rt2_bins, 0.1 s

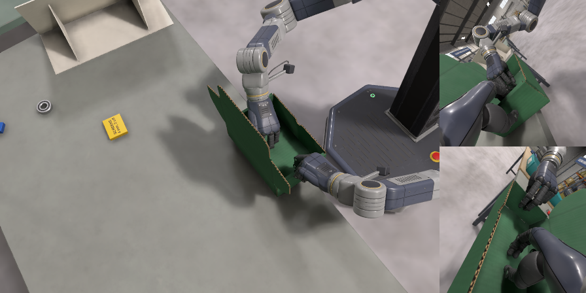R 602 -44 818, 18 -1 -98, 20 98 2, 19, tips 15 31 123, 23 62 124, 6 66 125, -10 41 64, -21 39 58. L 590 122 847, 19 -31 -93, 4 95 -31, 3, tips 16 -48 121, 24 -66 124, 6 -67 124, -10 -40 62, -21 -39 55. Base. Camera 978 465 1989, -20 -42 -88, -83 56 -8

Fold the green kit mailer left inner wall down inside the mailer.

0 128 128 128 128 128 128 196 128 128 128 128 128 128 128 128 128 128 128 128 128 128 128 128 129 128 116 129 126 255 128 128 129 128 128 128 128 128 128 128 128 127 127 129 127 128 128 128
